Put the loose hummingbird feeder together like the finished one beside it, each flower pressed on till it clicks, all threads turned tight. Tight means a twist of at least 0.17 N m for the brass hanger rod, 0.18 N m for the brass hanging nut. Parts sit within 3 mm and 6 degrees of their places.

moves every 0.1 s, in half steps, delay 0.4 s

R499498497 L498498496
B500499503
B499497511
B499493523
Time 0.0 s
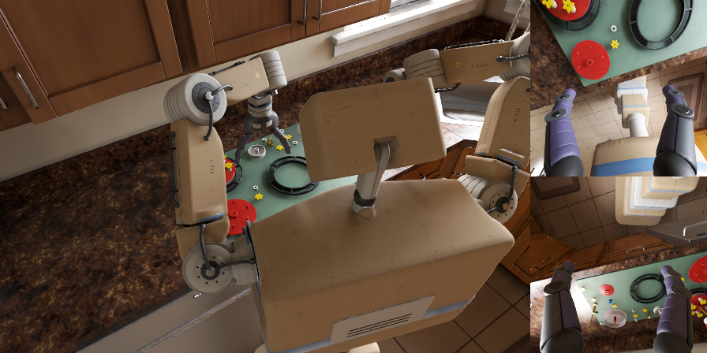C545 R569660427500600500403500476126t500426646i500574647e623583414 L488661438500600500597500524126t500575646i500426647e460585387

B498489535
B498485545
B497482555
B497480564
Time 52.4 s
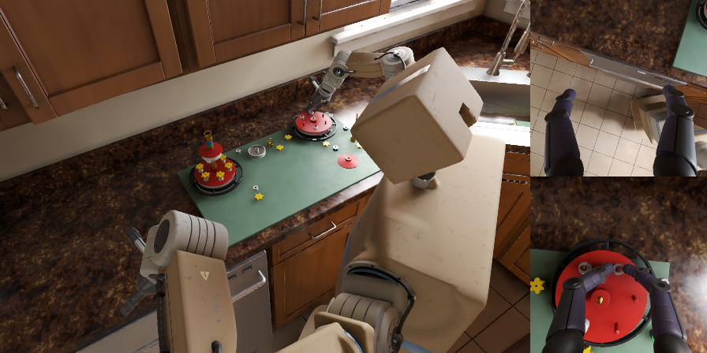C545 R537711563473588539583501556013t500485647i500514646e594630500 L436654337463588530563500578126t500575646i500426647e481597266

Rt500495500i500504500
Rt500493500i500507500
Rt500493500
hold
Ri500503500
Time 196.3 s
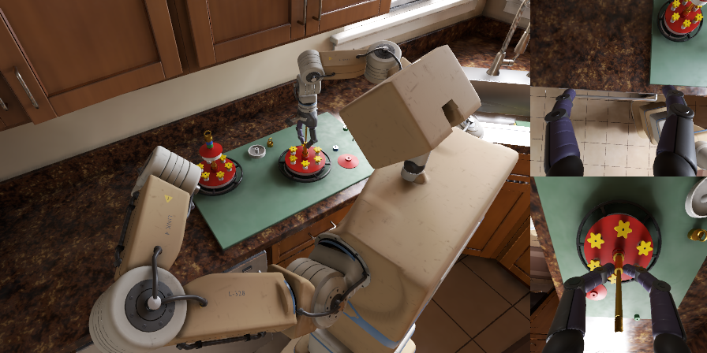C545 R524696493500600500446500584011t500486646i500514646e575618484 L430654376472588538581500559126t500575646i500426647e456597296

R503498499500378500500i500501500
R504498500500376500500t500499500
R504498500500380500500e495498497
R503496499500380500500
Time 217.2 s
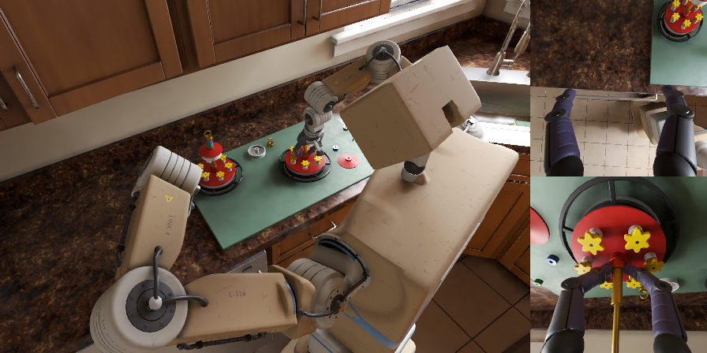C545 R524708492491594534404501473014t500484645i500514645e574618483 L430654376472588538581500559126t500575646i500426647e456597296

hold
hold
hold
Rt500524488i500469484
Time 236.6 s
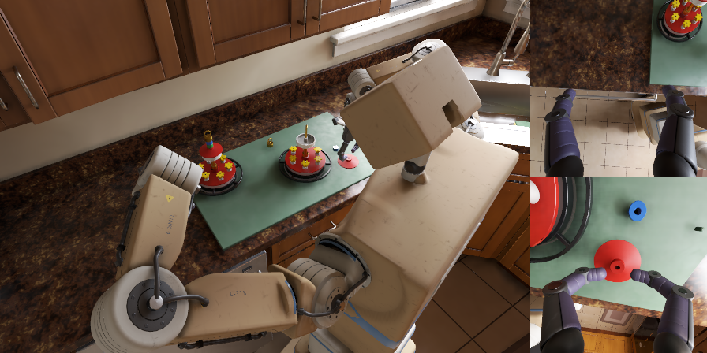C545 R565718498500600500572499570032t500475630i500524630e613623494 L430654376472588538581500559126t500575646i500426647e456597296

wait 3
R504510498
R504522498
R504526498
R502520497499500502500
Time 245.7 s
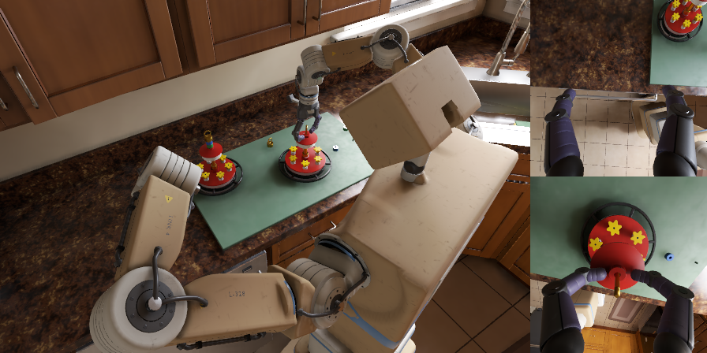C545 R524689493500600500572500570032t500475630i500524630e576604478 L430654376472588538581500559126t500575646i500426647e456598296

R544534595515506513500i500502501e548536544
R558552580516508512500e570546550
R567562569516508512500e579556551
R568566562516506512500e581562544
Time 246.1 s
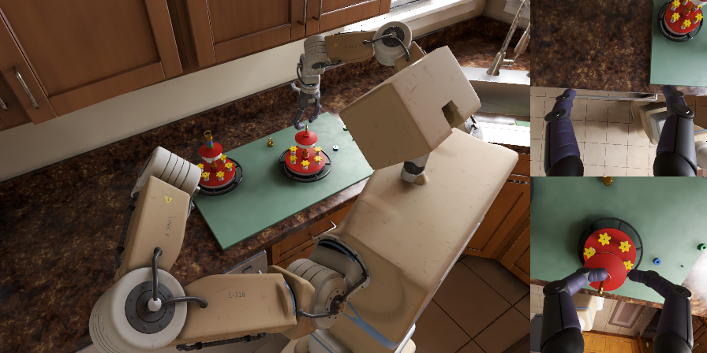C545 R525683507495600505574500567028t500477630i500522630e580603480 L430654375472588538581500559126t500575646i500426647e456597296

R569566561516506512500
R573562558516506512500
R576556556515506513500
R585550556515508513500e591552511
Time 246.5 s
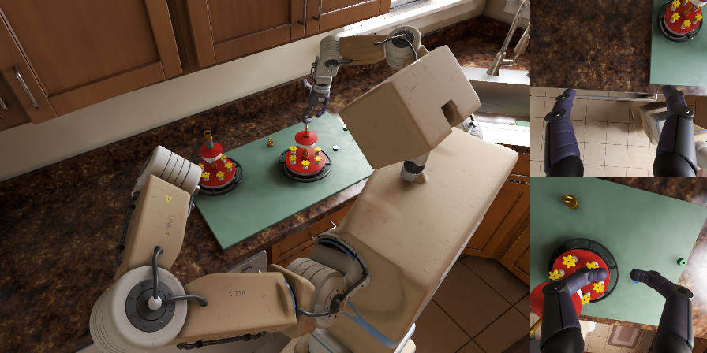C545 R534693521488598515577500564030t500477630i500523631e591611488 L430654376472588538581500559126t500575646i500426647e456598296

R592542553515508511500
R594536550516506509500
R588532544516504509500
R561532531511504509500
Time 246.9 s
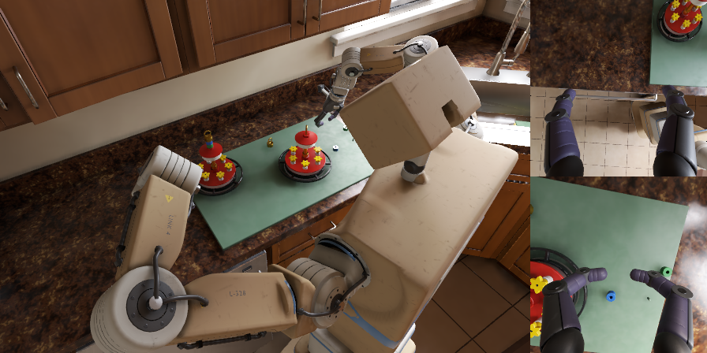C545 R548706534481595526580500560030t500477630i500523631e608621493 L430654376472588538581500559126t500575646i500426647e456598296

R535532516e528534495
R513522505e508520498
R504506500502500501500e503508499
hold
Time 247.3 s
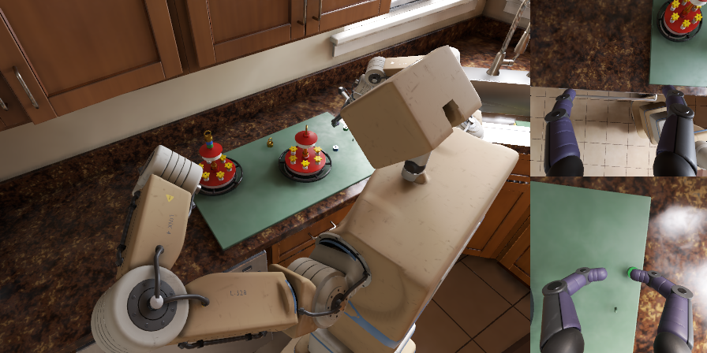C545 R566714546476590536582500557030t500477630i500523631e626629493 L431654376472588538581500559126t500575646i500426647e456598296

hold
hold
hold
R499496497
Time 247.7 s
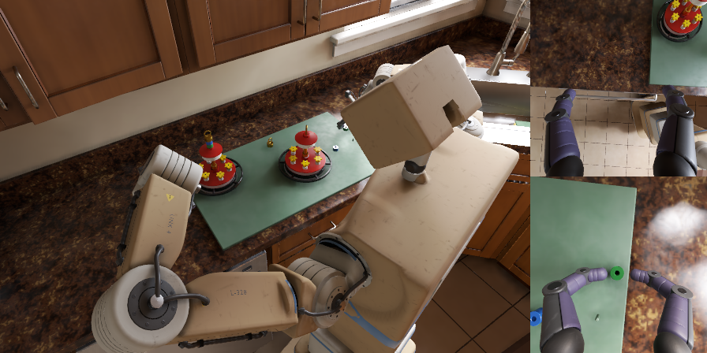C545 R571719548474588539583500556030t500477630i500523631e630634492 L430654376472588538581500559126t500575646i500426647e456597296

R498496496
R498496496
hold
hold
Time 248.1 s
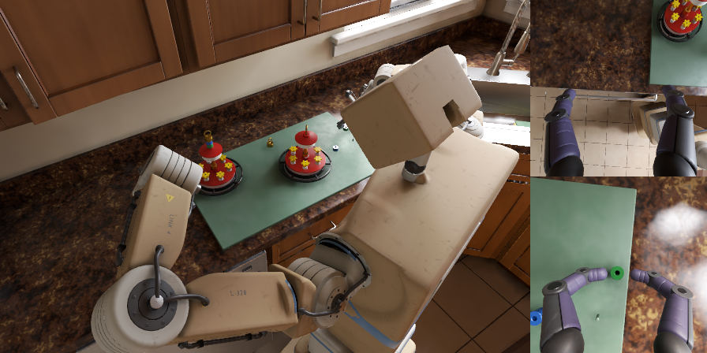C545 R571719548474588539583500556030t500477630i500523631e630634492 L430654376472588538581500559126t500575646i500426647e456597296

R500508496
R500520496
R501526498
R501520498
R502512497
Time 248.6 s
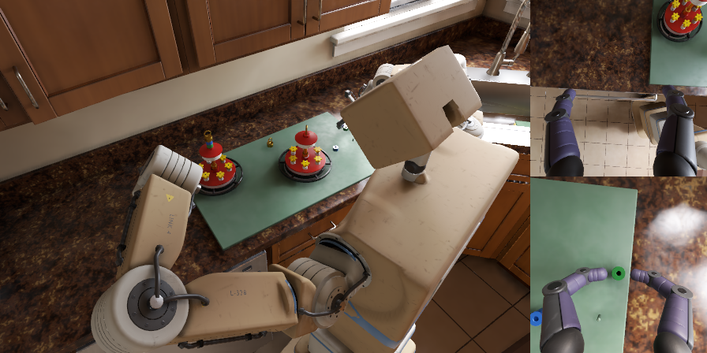C545 R570719548474588539583500556030t500477630i500523631e630634492 L430654376472588538581500559126t500575646i500426647e456597296

hold
hold
hold
Rt500505500i500495500
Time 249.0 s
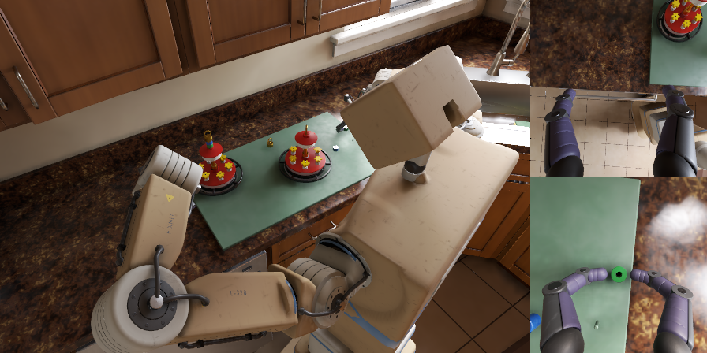C545 R570724548474588539583500556030t500477630i500523631e629636492 L430654376472588538581500559126t500575646i500426647e456597296

hold
Rt500505500i500495500
Ri500495500
Rt500502500i500495500
Rt500498500i500499499
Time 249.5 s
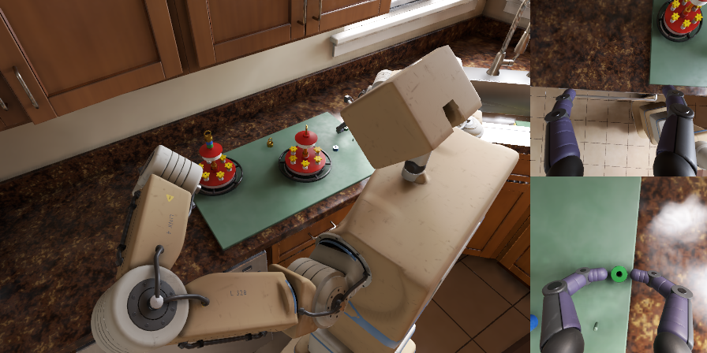C545 R570724548474588539583500556029t500477630i500523631e629636492 L430654376472588538581500559126t500575646i500426647e456597296

Rt500500499i500496498
Rt500502498i500493496
Rt500504498
Rt500502499i500498499
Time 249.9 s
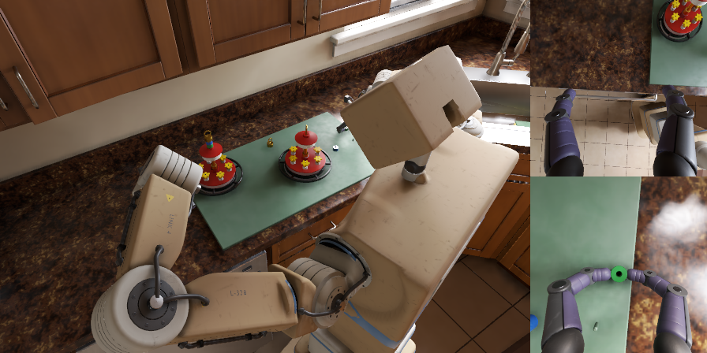C545 R570724548474588539583500556019t500482630i500517631e629636492 L430654376472588538581500559126t500575646i500426647e456597296

Rt500503500i500498500
hold
Rt500503499i500497499
Ri500495498
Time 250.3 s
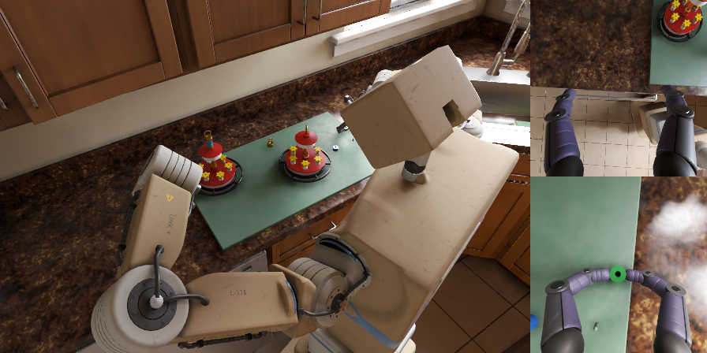C545 R570724548474588539583500556018t500481629i500515630e629636492 L430654376472588538581500559126t500575646i500426647e456597296

hold
R497480494
R491452488
R478424471500498500500
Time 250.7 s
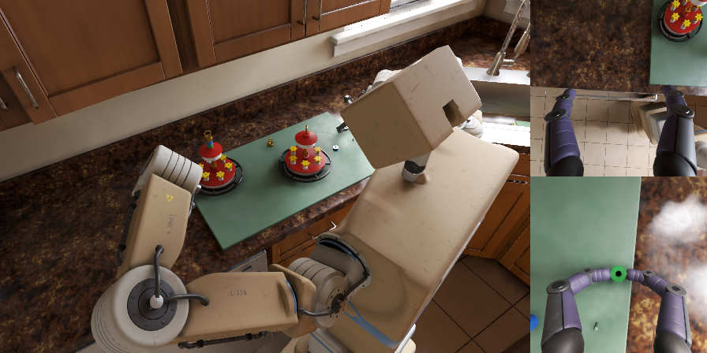C545 R570724548474588539583500556018t500482630i500516631e629636492 L430654376472588538581500559126t500575646i500426647e456597296

R463414448501494498500t500503499
R448412430501492498500i500494498
R440418419498492499500t500504498i500493497
R436420415498492499500t500505498i500492496
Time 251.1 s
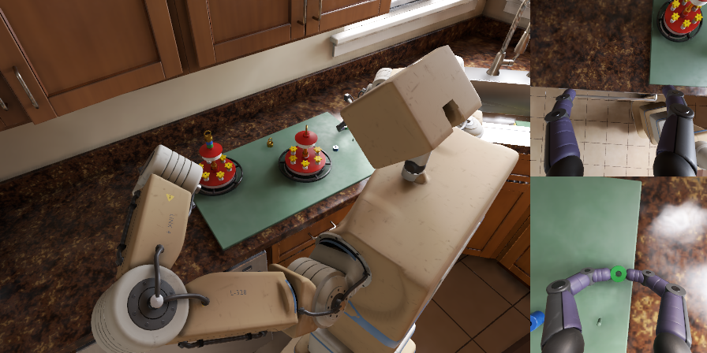C545 R569719547473588539583500556017t500482629i500516631e630633492 L430654376472588538581500559126t500575646i500426647e456597296

R435424416498494499500i500492496e454452503
R435424413500494500500t500506497i500491495e443448502
R436426415500492500500e439444497
R433426412498492499500i500490495e435438492
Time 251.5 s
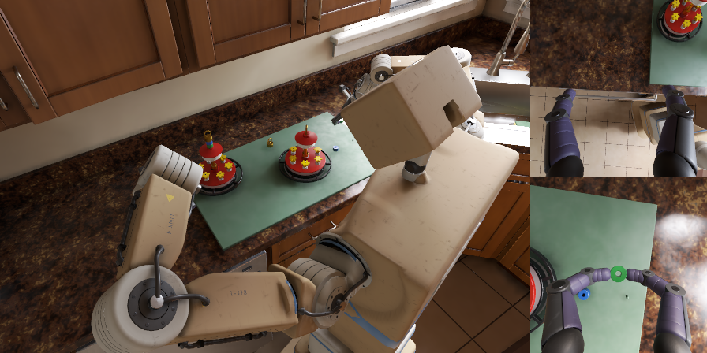C545 R560704535472588538580500560017t500482630i500516631e629628492 L431654376472588538581500559126t500575646i500426647e456597296

R435426413498492499500e432424481
R436430415498492499500e429416468
R436436412500492500500e427420462
R444456421498494499500e434436462
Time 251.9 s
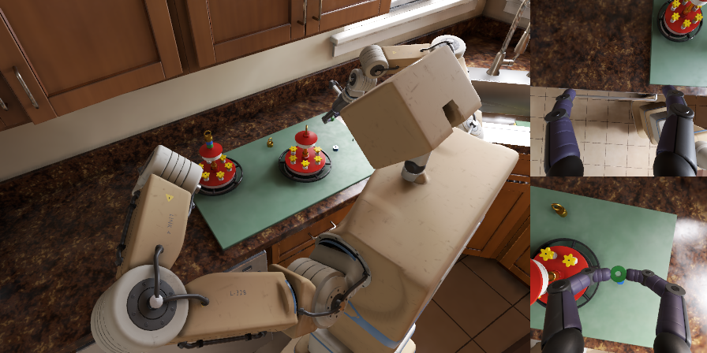C545 R545687516470588537577500564016t500483629i500516631e617614491 L430654376472588538581500559126t500575646i500426647e456597296

R459482444e449462473
R479500469500498500500e469484486
R492504486
R502502497499498502500
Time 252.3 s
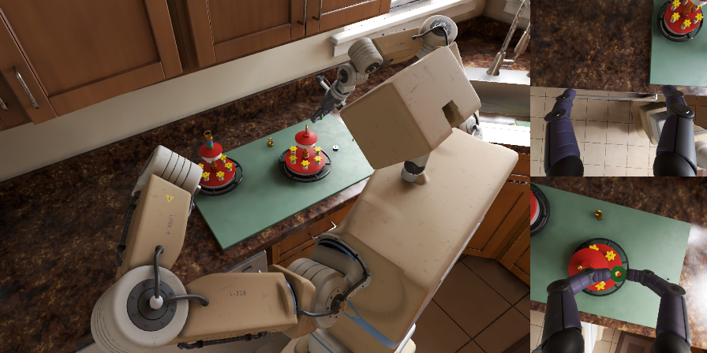C545 R532674498468588535573499568016t500483629i500516631e603599484 L430654376472588538581500559126t500575646i500426647e456597296

hold
hold
R485500505
R471504511
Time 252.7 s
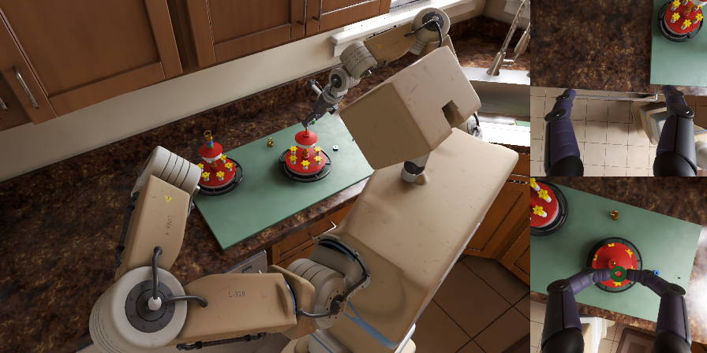C545 R527674492468588535572499569016t500483629i500516631e599596482 L430654376472588538581500559126t500575646i500426647e456597296

R476508509
R494510503
R503510499
R505512499
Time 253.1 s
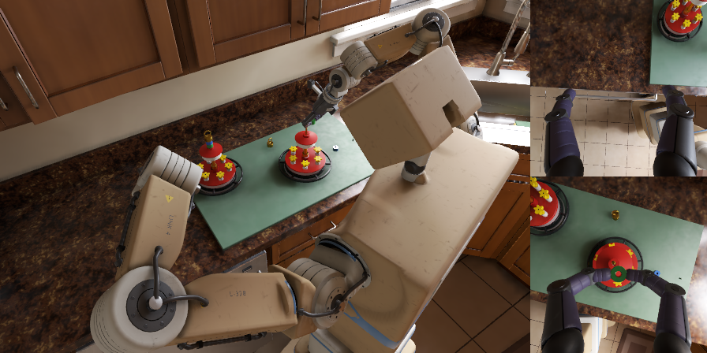C545 R525674493467588534572500569016t500483629i500516631e597597482 L430654376472588538581500559126t500575646i500426647e456597296

hold
hold
hold
hold
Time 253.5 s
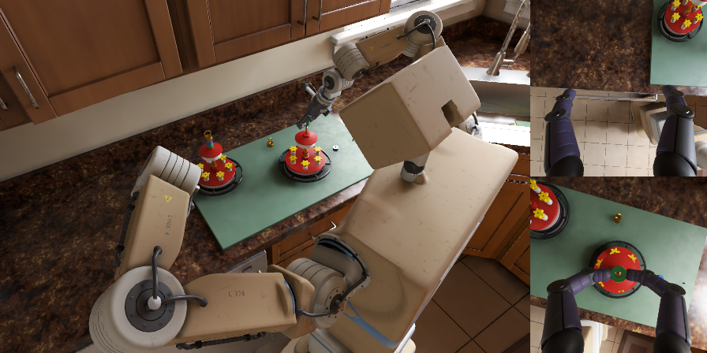C545 R523676494468588534572500569016t500483629i500516631e595598482 L430654376472588538581500559126t500575646i500426647e456597296

R503498499
hold
R504500500
hold
R504498500
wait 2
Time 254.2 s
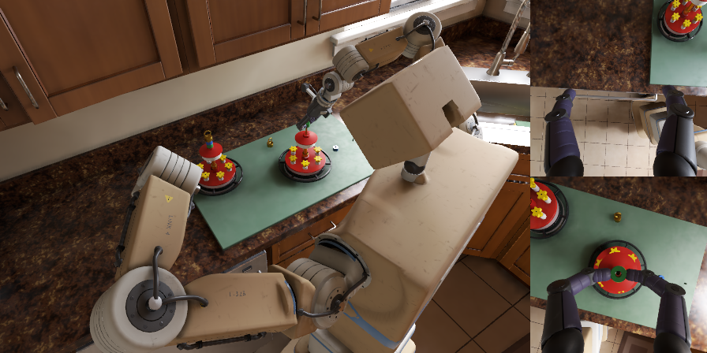C545 R523678494467588534572500569016t500483629i500516631e595599483 L430654376472588538581500559126t500575646i500426647e456597296

R503516499
R503534499
R503540499
R503534499
R503520499
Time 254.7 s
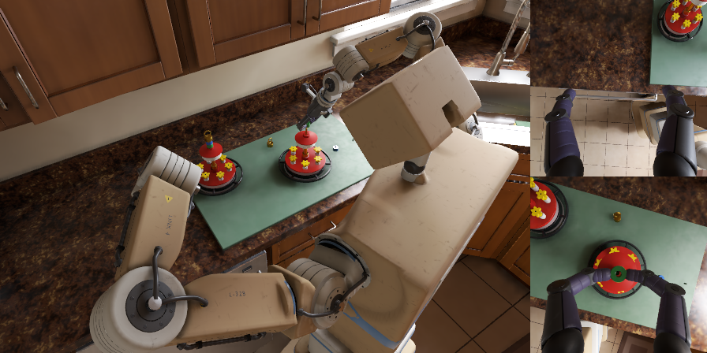C545 R523678494467588534572500569016t500483629i500515631e595600483 L430654376472588538581500559126t500575646i500426647e456597296

hold
hold
hold
Rt500503499i500495497
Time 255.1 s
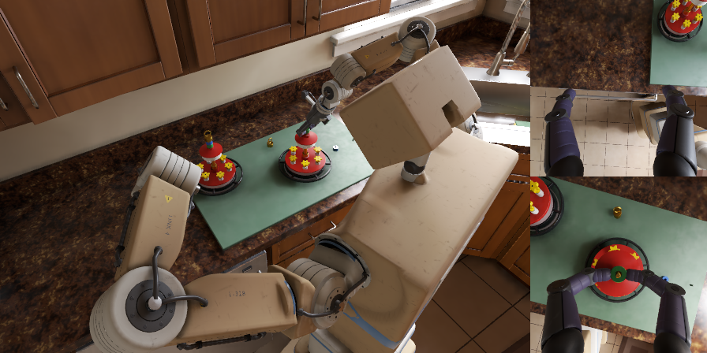C545 R523686494468588534572500569016t500483629i500515631e593603485 L430654376472588538581500559126t500575646i500426647e456597296

Rt500500499i500499500
Rt500498500i500502500
Rt500496500i500504500
Rt500494501i500507499
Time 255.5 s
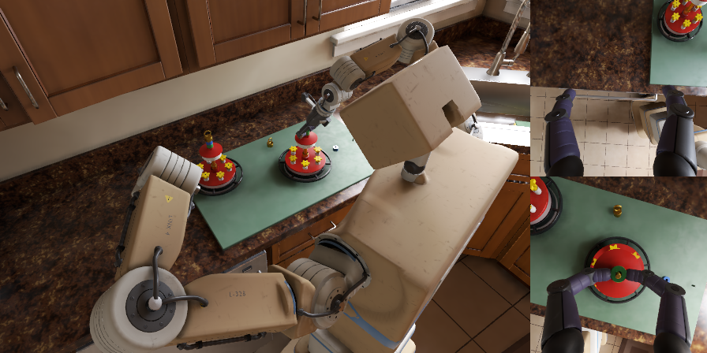C545 R523686494467588534572500569016t500483629i500516631e593604485 L430654376472588538581500559126t500575646i500426647e456597296

Rt500494501
Rt500497501i500504500
R504498498
Rt500501500
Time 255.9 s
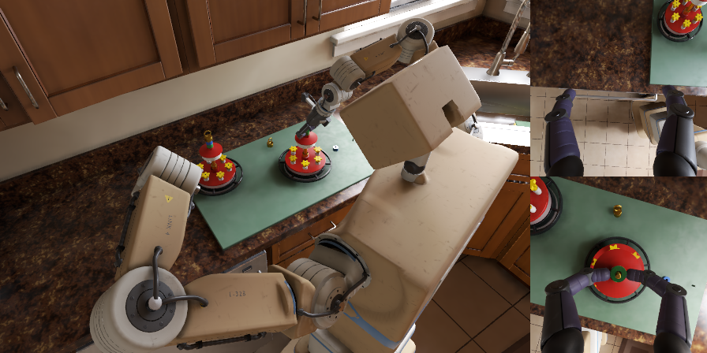C545 R523686494467588534572500569022t500480629i500518631e593604485 L430654376472588538581500559126t500575646i500426647e456597296

hold
hold
hold
R512474500
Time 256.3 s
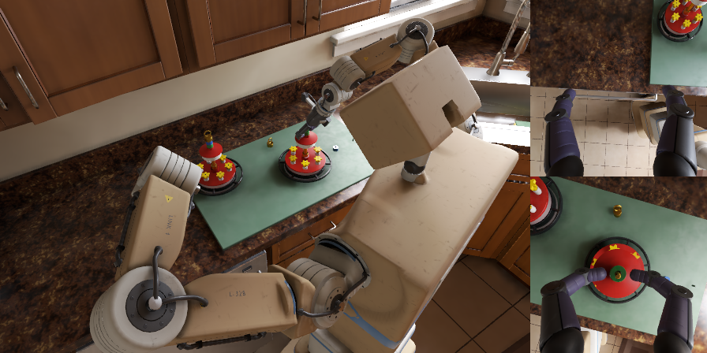C545 R523686494467588534572500569031t500476630i500523630e593604485 L430654376472588538581500559126t500575646i500426647e456597296

R526454499500498500500
R558464499500494500500
R589496498498492499500e588504512
R604528505498490499500
R600550512500490500500
